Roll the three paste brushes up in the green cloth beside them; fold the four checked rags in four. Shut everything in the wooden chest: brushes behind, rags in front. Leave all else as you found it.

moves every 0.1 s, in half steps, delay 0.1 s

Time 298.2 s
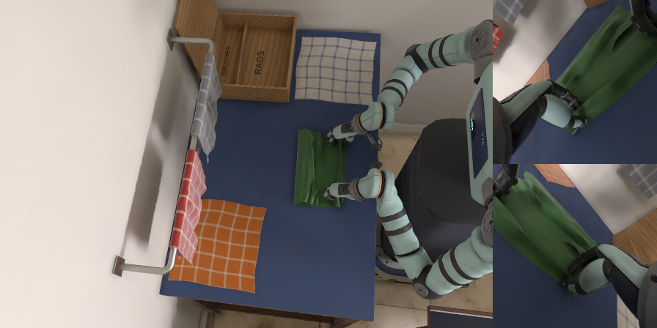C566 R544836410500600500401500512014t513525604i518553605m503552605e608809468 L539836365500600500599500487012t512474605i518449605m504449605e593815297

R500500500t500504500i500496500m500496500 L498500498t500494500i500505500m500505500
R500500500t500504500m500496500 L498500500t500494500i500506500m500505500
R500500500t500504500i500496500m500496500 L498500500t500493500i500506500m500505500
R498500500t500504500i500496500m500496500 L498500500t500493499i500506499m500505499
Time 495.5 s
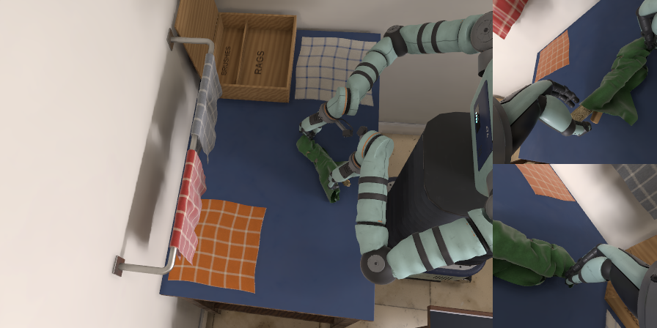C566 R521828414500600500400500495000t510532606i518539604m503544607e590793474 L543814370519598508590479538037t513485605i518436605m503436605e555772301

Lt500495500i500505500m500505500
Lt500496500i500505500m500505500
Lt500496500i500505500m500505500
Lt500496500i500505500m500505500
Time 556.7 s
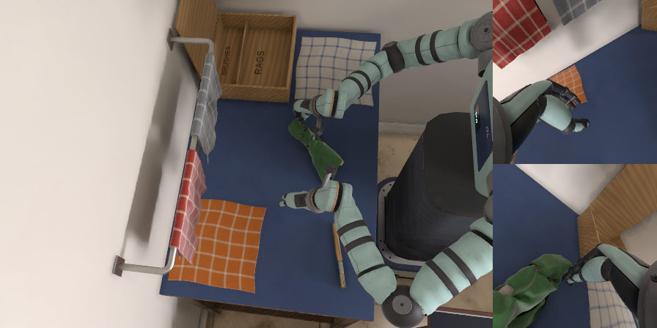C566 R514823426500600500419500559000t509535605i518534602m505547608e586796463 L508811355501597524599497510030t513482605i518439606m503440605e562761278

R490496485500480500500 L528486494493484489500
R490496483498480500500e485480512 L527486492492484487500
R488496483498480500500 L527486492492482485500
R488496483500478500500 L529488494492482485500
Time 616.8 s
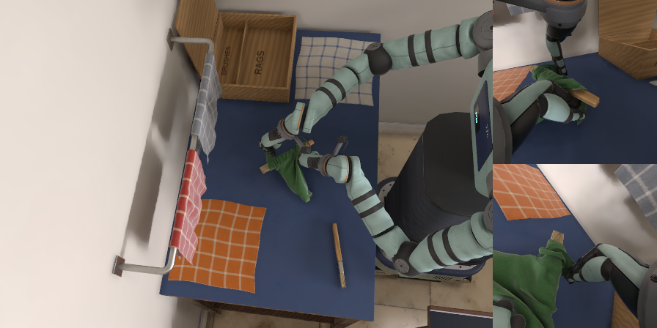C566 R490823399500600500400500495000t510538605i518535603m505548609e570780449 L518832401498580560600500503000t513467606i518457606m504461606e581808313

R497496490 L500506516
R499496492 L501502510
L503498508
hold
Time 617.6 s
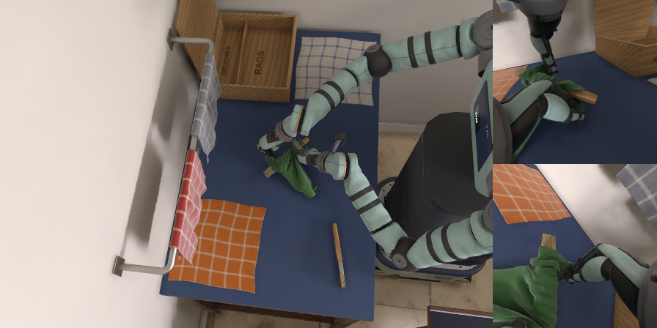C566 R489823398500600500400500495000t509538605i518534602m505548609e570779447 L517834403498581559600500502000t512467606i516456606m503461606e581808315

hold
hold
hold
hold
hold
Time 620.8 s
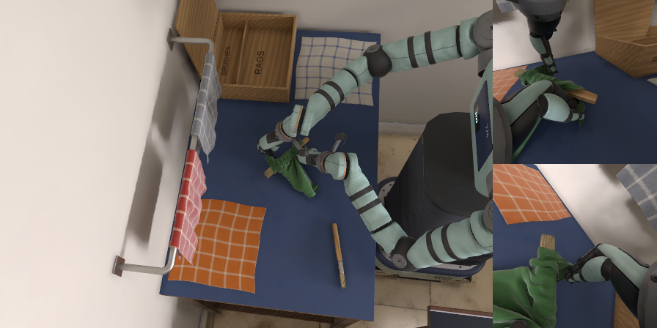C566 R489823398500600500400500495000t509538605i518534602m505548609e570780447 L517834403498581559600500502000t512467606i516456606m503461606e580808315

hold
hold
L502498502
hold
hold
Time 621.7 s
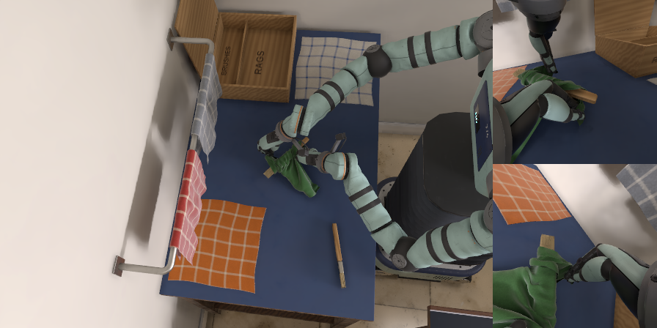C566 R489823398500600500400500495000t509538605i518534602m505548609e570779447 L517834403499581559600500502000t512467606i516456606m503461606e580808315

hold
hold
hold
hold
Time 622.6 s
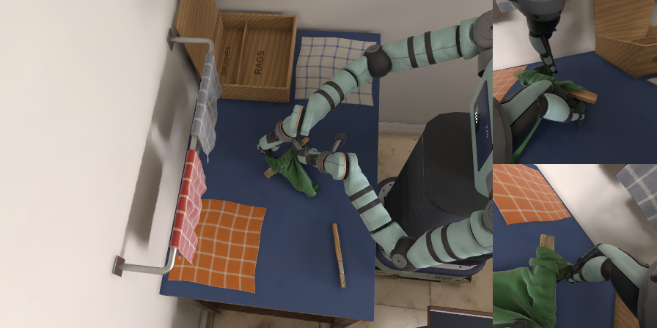C566 R489823398500600500400500495000t509538605i518534602m505548609e570779447 L517834403499581559600500502000t512467606i516456606m503461606e580808315

hold
hold
hold
hold
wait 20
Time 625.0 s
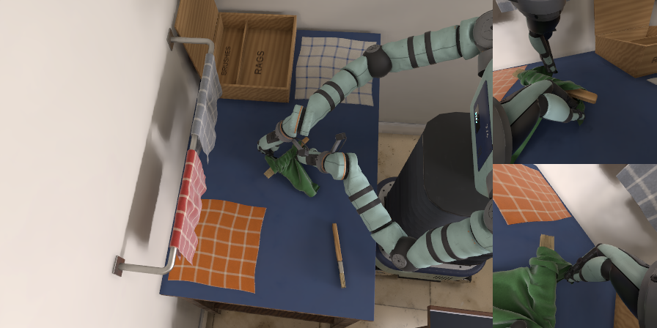C566 R489823398500600500400500495000t509538605i518534602m505548609e570779447 L517834403499581559600500502000t512467606i516456606m503461606e580808315

hold
hold
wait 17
Lt502485494i501511495m500504497
Lt501494497i501504498m500497499
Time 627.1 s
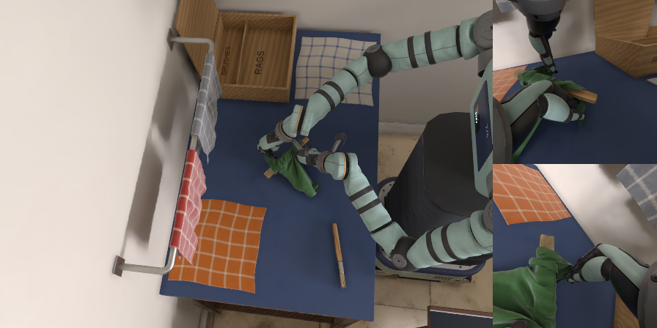C566 R489823398500600500400500495000t509538605i518534602m505548609e570779447 L517834403499581559600500502000t512467606i516456606m503461606e580808315

Lt501505499i501493500m500489500
Lt500510499i500490499m501486500
Lt500512499i500488499m501485500
Lt500508500i500489499m500491500
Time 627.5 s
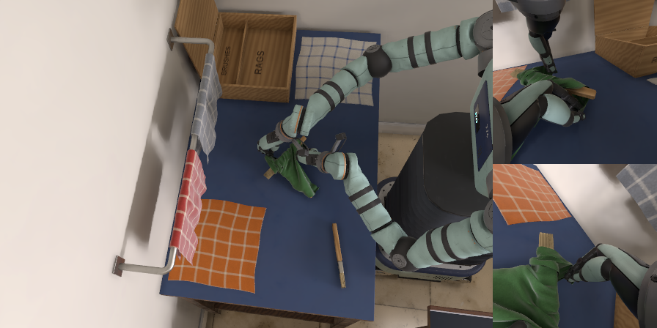C566 R489823398500600500400500495000t509538605i518534602m505549609e570779447 L517834403499581559600500502010t513472604i517451605m503450605e580808315

Lt500503500i500491500m500497500
Li501493500
hold
Li501498500
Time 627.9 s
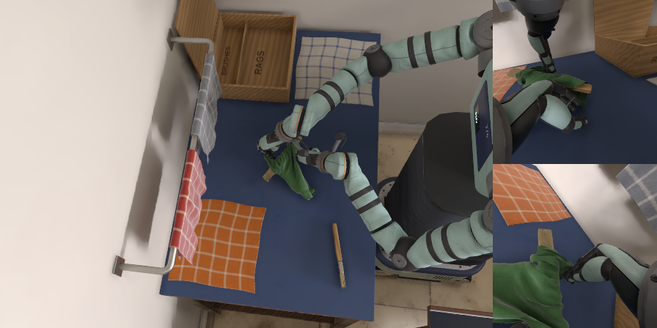C566 R489823398500600500400500495000t509538605i518535603m505549609e570779447 L517834403499581559600500502022t513477604i518441604m503444605e580808315

Li500499501
Li500500501
Li500501501
hold
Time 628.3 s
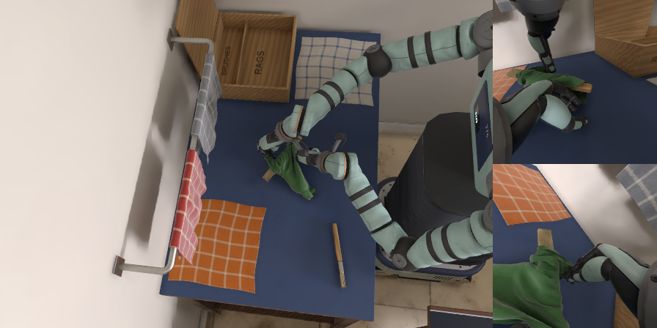C566 R489823398500600500400500495000t509538605i518535603m505549609e570779447 L517834403499581559600500502022t513477604i518441605m503444605e580808315

Li500501500
Li500501500
Li500501500
Lt500502500i501499500m500498500
L504496499t500507500i501492500m500492500
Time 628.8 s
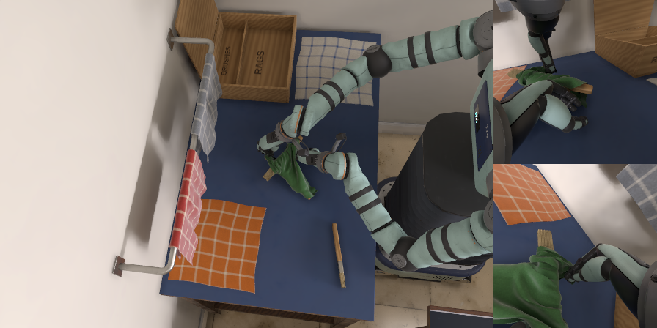C566 R489823398500600500400500495000t509538605i518535603m505549609e570779447 L517834403499581559600500502021t513478604i518444605m503444605e580808315

L508494497t500507500i501490500
L511490495i500490500
L515488490t500503500i500493500
L517486488e500498486
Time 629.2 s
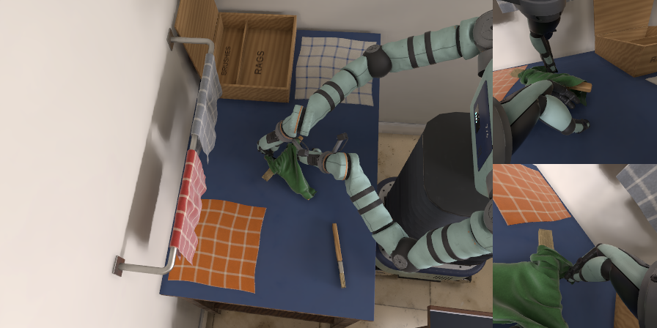C566 R489823398500600500400500495000t509538605i518535603m505549609e570779447 L519833403499581559600500502036t513484604i518435605m503437605e582809313

L519486488
L521486487
L521486487i500501499
L520484485498502500500
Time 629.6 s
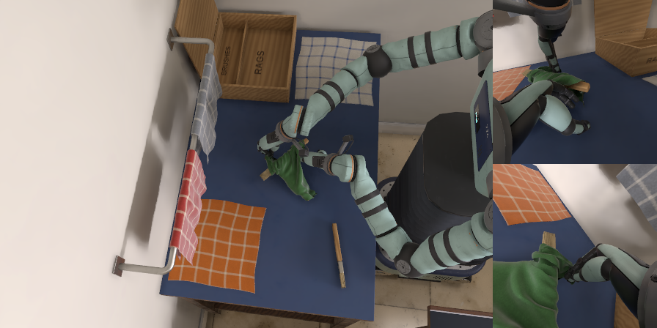C566 R489823398500600500400500495000t509538605i518535603m505548609e570779447 L523831400499581559600500502038t513485604i518432605m503436605e584810310

L520482481i500502500
L519478475498506500500i500502500
L518476469498508498500
L516474466498508498500i500502500
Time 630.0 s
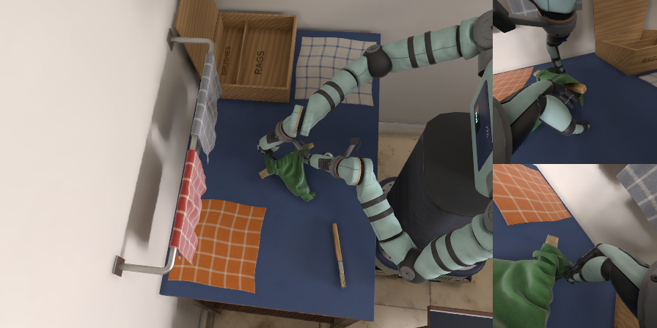C566 R489823398500600500400500495000t509538605i518535603m505548609e570779447 L527827395500581558600500499037t513485604i518435605m503436605e585809304

L516472466498510500500
L516472466498510500500
L515472464498510500500
L509472463498510500500e488474455
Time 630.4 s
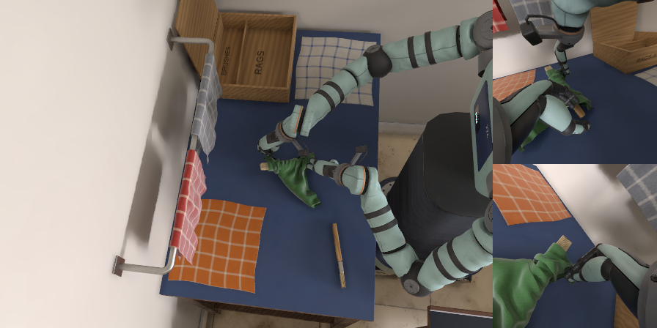C566 R489823398500600500400500495000t509538605i518535603m505548609e570779447 L530821387504582557600500492036t513485604i518436605m503436605e585806295

L503474459498510500500
L492476455496512501500
L484478452496514501500
L477480448496514501500
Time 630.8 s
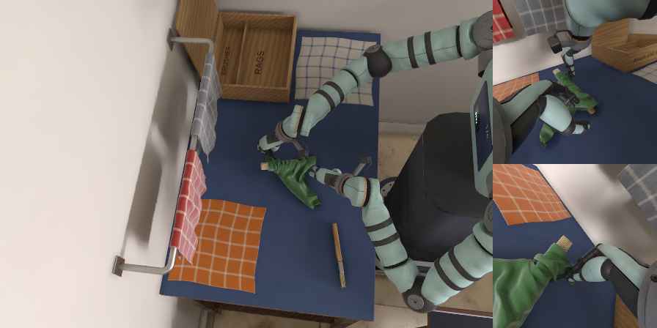C566 R489823398500600500400500495000t509538605i518535603m505548609e570780447 L530816377509584554599501483036t513485604i518436605m503436605e582799284

L475480447496514501500
L475480447496514501500
L475480447496514501500
R502496502 L473480449496516501500
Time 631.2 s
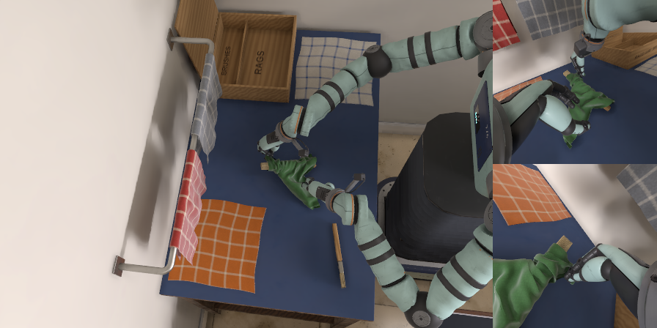C566 R489823398500600500400500495000t509538605i518535603m505548609e570780447 L524813365514585550596500473036t513485604i518436605m503436605e581788274

L472480451496516501500
L465484464498516502500
L457488477499516504500
L448492491499518504500
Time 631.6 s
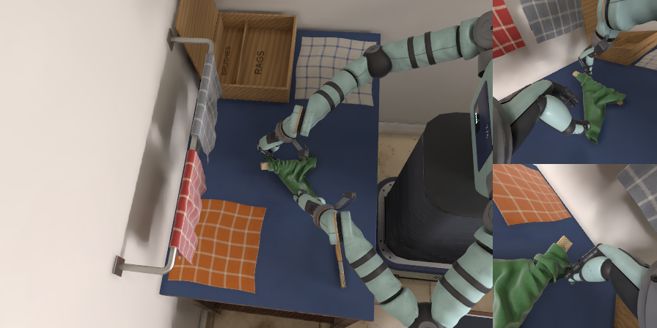C566 R489823398500600500400500495000t509538605i518535603m505548609e570780447 L515809355519587546591501460036t513485604i518436605m503436605e578781271

L444494503499518506500
L441496510501518508500
L441498512501520508500
L443496509501518506500
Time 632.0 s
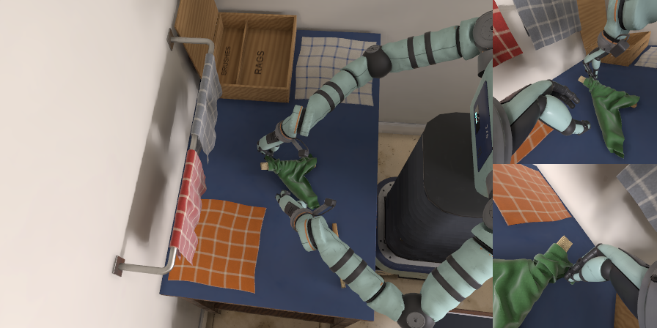C566 R489823398500600500400500495000t509538605i518535603m505548609e570780447 L503809355522587544585505448036t513485604i518436605m503436605e570781280

L447496509499516506500
L459496509499512506500
L472496506501508504500
L488496504501504504500
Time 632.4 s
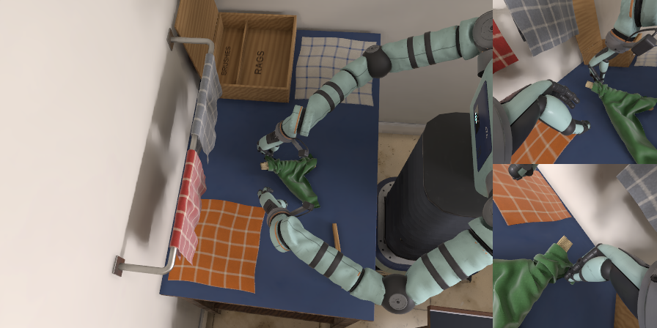C566 R489823398500600500400500495000t509538605i518535603m505548609e570780447 L492809357524588542578508438036t513485604i518436605m503436605e563779289

L498496502
hold
hold
hold
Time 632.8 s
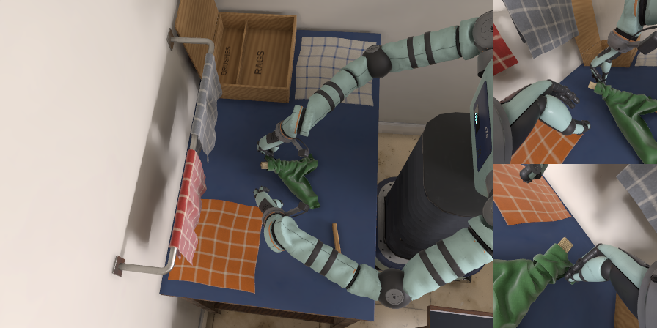C566 R489823398500600500400500495000t509538605i518535603m505548609e570780447 L491809357524588542577509437036t513485604i518436605m503436605e563779289

hold
hold
hold
hold
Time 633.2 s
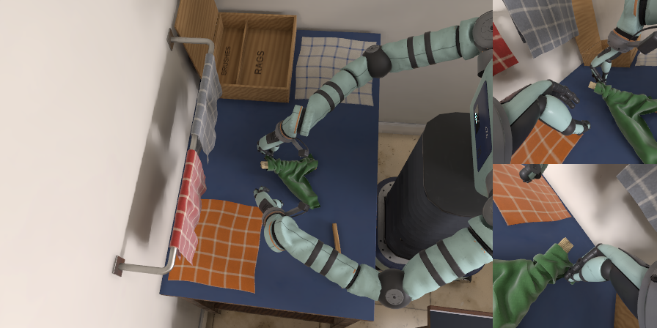C566 R489823398500600500400500495000t509538605i518535603m505548609e570780447 L491809357523588542578509438036t513485604i518436605m503436605e563779289

hold
hold
hold
hold
hold
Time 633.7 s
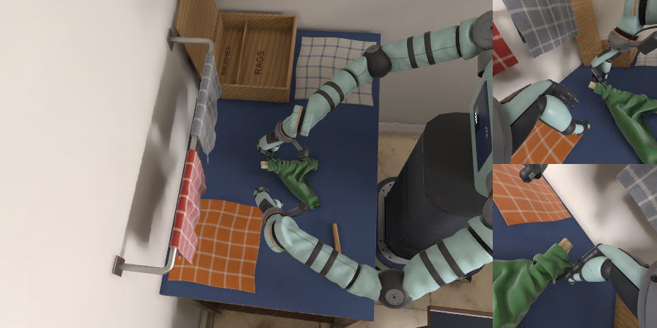C566 R489823398500600500400500495000t509538605i518535603m505548609e570780447 L491809357523588542578509438036t513485604i518436605m503436605e563779289

hold
hold
hold
hold
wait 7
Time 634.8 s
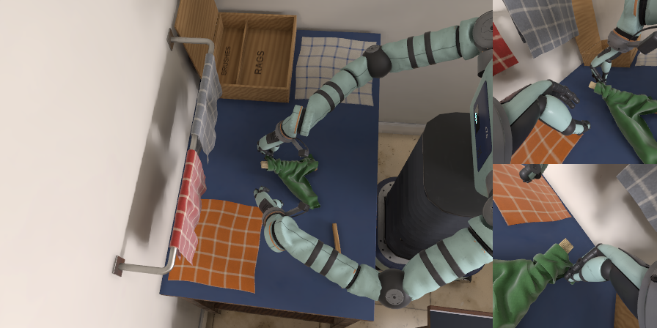C566 R489823398500600500400500495000t509538605i518535603m505548609e570780447 L491809357523588542578509438036t513485604i518436605m503436605e563779289

hold
hold
hold
hold
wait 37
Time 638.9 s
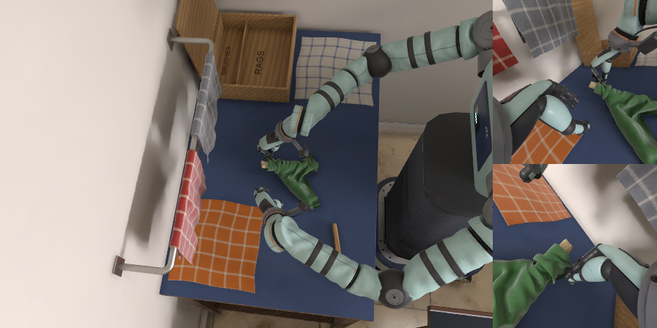C566 R489823398500600500400500495000t509538605i518535603m505548609e570780447 L491809357523588542578509438036t513485604i518436605m503436605e563779289

hold
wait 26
L510496503496504502500t500497500i500502500m500503500
L523496503495508505500t500495500i500504500m500505500
L534496502491512507500
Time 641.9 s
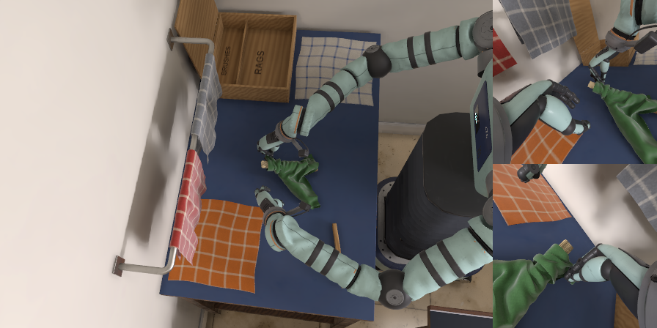C566 R489823398500600500400500495000t509538605i518535603m505548609e570780447 L494809357523590538575509434030t513482604i518439605m503440605e563779288

L547496502487516512500t500496500i500504500m500505500
L555496501486518514500t500496500i500504500m500503500
L559494503484520514500i500501500m500501500
L559496504484520514500t500499500i500501500m500501500
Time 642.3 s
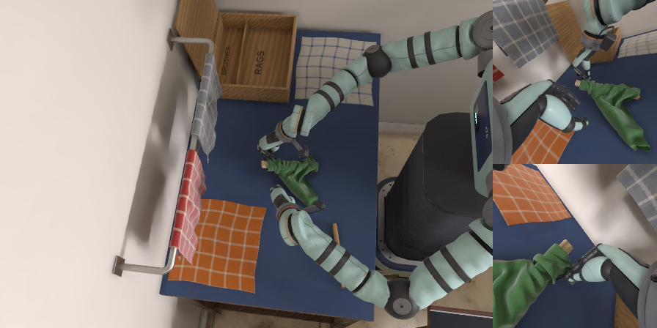C566 R489823398500600500400500495000t509538605i518535603m505548609e570780447 L506809357517596524564508423023t513478604i518442605m503443605e567779282

L557498505484522514500t500498500m500501500
L554502511484522514500t500493498i500504499m500503499
L549506520486522516500t500499500i500499500m500501500
L546510528488522518500t500502500i500500501m500499500
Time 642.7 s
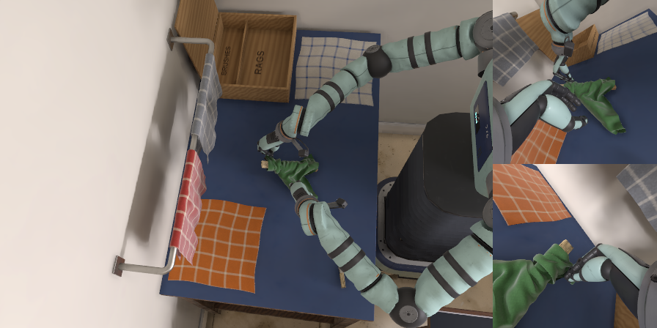C566 R489823398500600500400500495000t509538605i518535603m505548609e570780447 L516811359507599511549506413019t513475604i518443605m503445605e570779278

L543516535490522517500
L541518537490520517500e503526520
L541518537490520519500
L539518539490522519500
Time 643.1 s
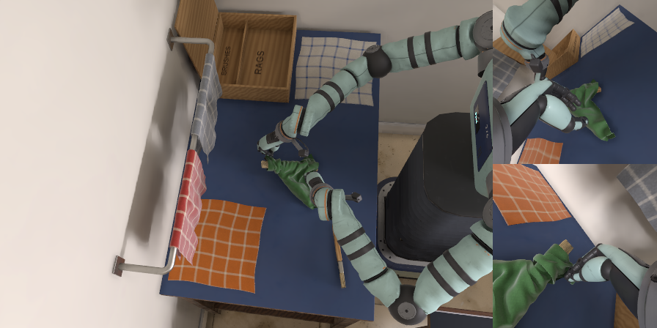C566 R489823398500600500400500495000t509538605i518535603m505548609e570779447 L524816367494600503534505406022t513478604i518443606m503443605e570784281

L539518539490522519500
L541518537490522519500
L539520535490520517500
L533522534492518515500
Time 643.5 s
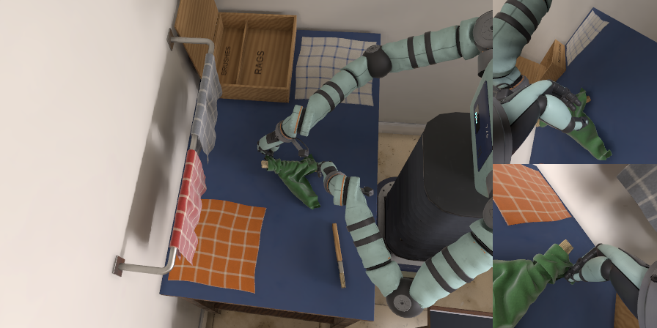C566 R489823398500600500400500495000t509538605i518535603m505548609e570779447 L531820374481598498520502402023t513478604i518443606m503443605e570788286

L527522535496516515500
L516522532497512510500
L510522529497508508500
L506524529499508508500
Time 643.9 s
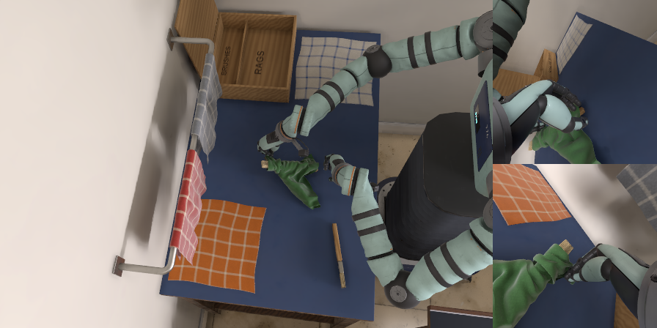C566 R489823398500600500400500495000t509538605i518535603m505548609e570779447 L534826381473596497510500401023t513478604i518443606m503443605e571792291

L506524529501508508500
L506522528499506508500
L505520526499506506500
L504514518501506504500
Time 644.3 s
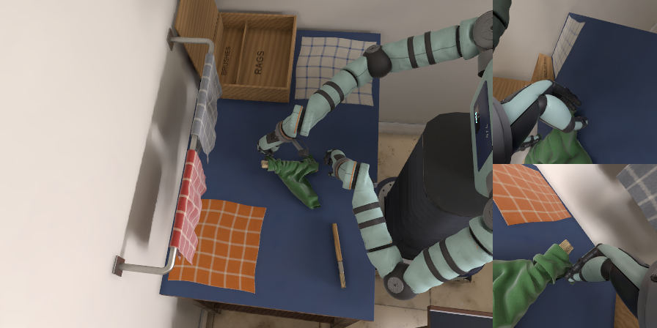C566 R489823398500600500400500495000t509538605i518535603m505548609e570779447 L535831387467595498505500400023t513478604i518443606m503443605e572796297

L504506512501504504500
L503502506
hold
hold
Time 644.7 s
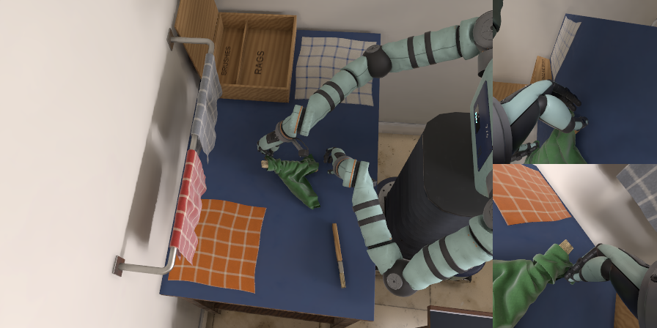C566 R489823398500600500400500495000t509538605i518535603m505548609e570779447 L535833389466594499503500400023t513478604i518443606m503443605e572797298

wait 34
Lm500499500
L500498500t500501500i500499499
L498500500m500499500
L494502501i500499500
L492504499
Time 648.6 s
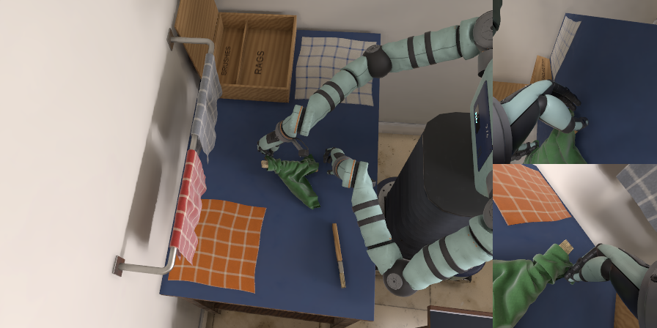C566 R489823398500600500400500495000t509538605i518535603m505548609e570779447 L534833389466594499503500400024t513479604i518442605m503442605e572797298

L492506499
L490506499
L490504501
L488502502
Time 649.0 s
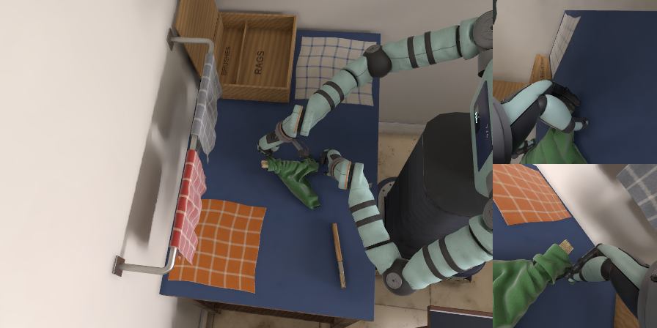C566 R489823398500600500400500495000t509538605i518535603m505548609e570779447 L531835389466594499503500400024t513479604i518442605m503442605e572797298

L488500500
L488498500
L486498500
L486498500
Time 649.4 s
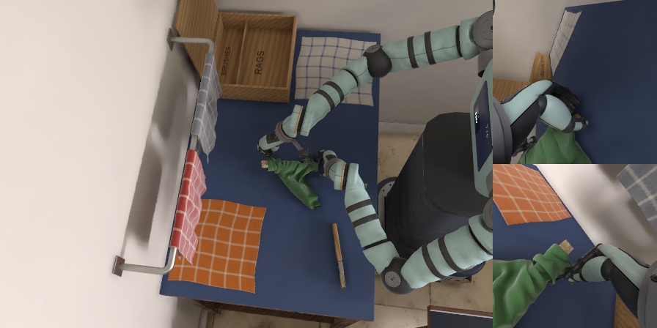C566 R489823398500600500400500495000t509538605i518535603m505548609e570779447 L528836388466594499503500400024t513479604i518442605m503442605e570796299

L488496500
L488494500
L488494500
L488492500
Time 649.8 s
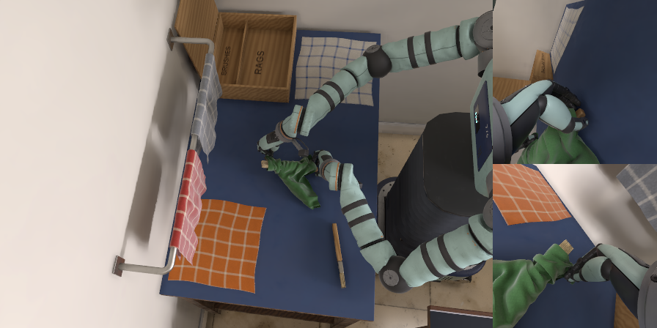C566 R489823398500600500400500495000t509538605i518535603m505548609e570779447 L525835388466594499503500400024t513479604i518442605m503442605e569794300

L488490500
L488490500
L488492500
L488490502
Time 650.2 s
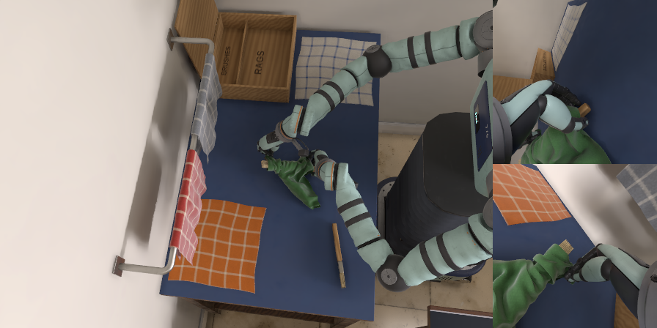C566 R489823398500600500400500495000t509538605i518535603m505548609e570779447 L522834388466594499503500400024t513479604i518442605m503442605e567793300

L488490502
L488490500
L488490500
L490492499
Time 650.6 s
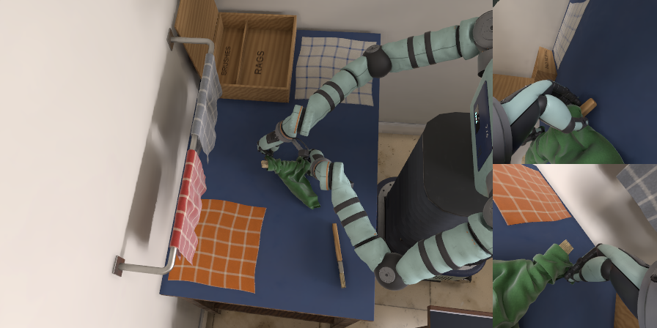C566 R489823398500600500400500495000t509538605i518535603m505548609e570780447 L518833388466594499503500400024t513479604i518442605m503442605e566791301

L494494501
L496494501
hold
L502496500
